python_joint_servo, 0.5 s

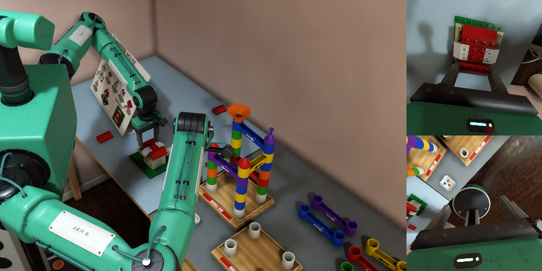R joints 96 39 -82 117 99 -98 79, 484 -130 368, 0 0 -100, 0 -100 0, 110. L joints 59 82 -92 132 64 -69 -1, 344 372 101, -1 0 -100, -83 -56 1, 62. Torso joints 668. Base. Camera 436 -921 1234, 7 75 -65, 100 -8 2
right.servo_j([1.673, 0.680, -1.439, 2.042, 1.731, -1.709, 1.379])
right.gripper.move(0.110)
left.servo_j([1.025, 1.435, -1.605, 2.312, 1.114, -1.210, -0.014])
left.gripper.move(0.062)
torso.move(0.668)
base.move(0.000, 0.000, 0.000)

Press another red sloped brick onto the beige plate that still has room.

right.servo_j([1.672, 0.679, -1.439, 2.041, 1.731, -1.709, 1.379])
left.servo_j([1.062, 1.416, -1.664, 2.297, 1.097, -1.192, 0.001])
left.gripper.move(0.052)
